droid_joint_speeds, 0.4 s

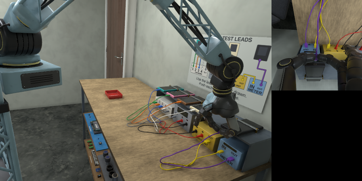R joints 81 58 35 84 -30 36 -108, 533 -683 143, 28 -7 -96, 37 93 4, 4, tips 0 -16 158, 30 95 177, 0 11 161, -30 93 177. Torso joints 620. Base. Camera -140 -821 489, 71 63 -32, 68 -73 7

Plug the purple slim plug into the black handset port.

[0.00, 0.00, 0.00, 0.00, 0.00, 0.00, 0.00, 1.00, 0.000, 0.000, 0.000, 0.000, 0.000, 0.000, 0.000, 0.000, 0.000, 0.000, 0.003, 0.000, 0.000, 0.000, 0.000, 0.000]
